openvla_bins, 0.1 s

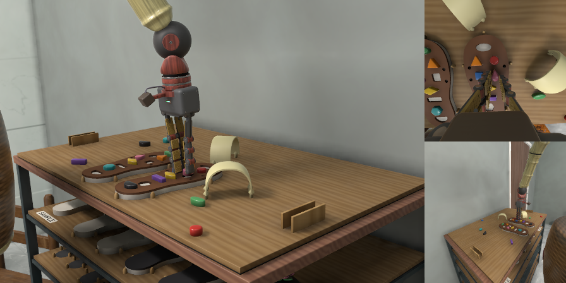R -62 51 1119, 8 96 28, 64 16 -75, 19. Base. Camera 369, -3 -97 -24

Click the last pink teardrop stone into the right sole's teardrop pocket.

128 127 128 128 128 128 19 128 128 128
